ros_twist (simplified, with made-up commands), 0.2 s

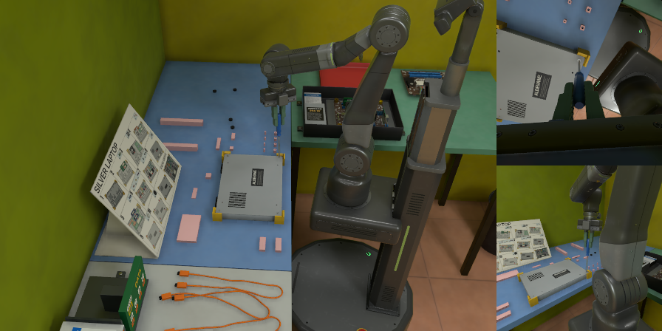R 322 -56 172, -9 13 -99, -83 -56 0, 13. Base. Camera 96 1314 1151, 18 -74 -65, -97 -24 0

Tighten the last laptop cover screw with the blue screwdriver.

twist: {linear: {x: -0.006, y: 0.011, z: -0.003}, angular: {x: 0.01, y: 0.02, z: -0.16}}
gripper: {position: 0.004}
cmd_vel: {linear: {x: 0.000, y: 0.000}, angular: {z: 0.00}}
